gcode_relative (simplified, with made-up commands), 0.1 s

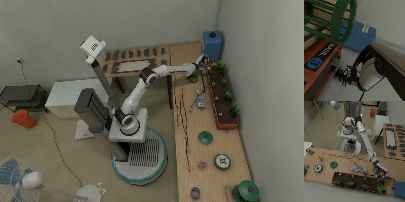R 747 585 185, 94 7 -34, -8 100 0, 0, tips 25 53 154, 26 79 156, 9 64 89, -14 61 79, -31 59 72. Base. Camera 503 -638 1402, -18 55 -81, 98 10 -14

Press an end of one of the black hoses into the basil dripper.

G91 G1 X3.7 Y0.3 Z-4.6 A0.0 B0.0 C0.0 S0.6
